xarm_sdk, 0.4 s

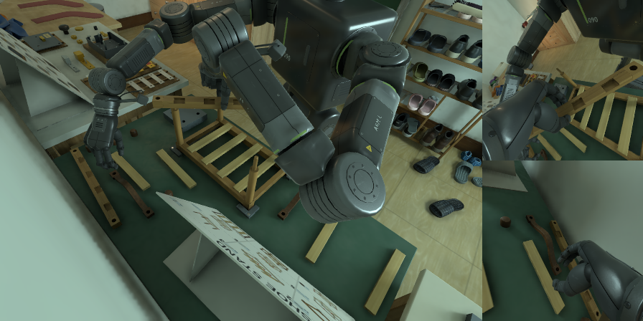R 638 -32 61, 0 0 -100, 57 82 0, 35, tips 15 21 125, 24 72 126, 6 72 126, -10 40 66, -21 39 59. L 338 76 271, 0 -1 -100, 31 95 -1, 19, tips 14 -31 124, 23 -65 125, 6 -65 125, -11 -43 56, -22 -42 51. Base. Camera 533 550 635, -32 -58 -75, -91 41 7
right.set_servo_cartesian([637.7, -32.5, 61.2, -179.8, 0.0, 145.4])
right.set_gripper_position(311)
right.move_thumb(15.0, 21.5, 124.8)
right.move_index(24.1, 71.6, 125.5)
right.move_middle(6.1, 71.6, 125.5)
right.move_ring(-9.6, 40.2, 65.7)
right.move_little(-21.5, 38.9, 59.3)
left.set_servo_cartesian([337.7, 75.8, 271.4, -179.4, 0.0, 162.2])
left.set_gripper_position(169)
left.move_thumb(14.3, -30.7, 124.1)
left.move_index(23.2, -64.5, 125.5)
left.move_middle(5.7, -64.9, 124.7)
left.move_ring(-10.5, -43.4, 55.7)
left.move_little(-22.0, -41.8, 50.8)
base.move(0.0, 0.0, 0.0)

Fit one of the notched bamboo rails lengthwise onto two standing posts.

right.set_servo_cartesian([637.6, -32.5, 61.2, -179.8, -0.1, 145.4])
right.move_thumb(14.9, 21.2, 124.8)
right.move_middle(6.1, 71.6, 125.4)
right.move_ring(-9.7, 40.1, 65.7)
right.move_little(-21.5, 39.3, 59.1)
left.set_servo_cartesian([292.4, 54.5, 266.1, -179.1, -0.3, 144.1])
left.set_gripper_position(38)
left.move_thumb(15.9, -46.7, 119.1)
left.move_index(22.8, -55.6, 122.4)
left.move_middle(5.3, -57.2, 121.4)
left.move_ring(-10.3, -42.9, 55.7)
left.move_little(-21.4, -41.3, 51.3)
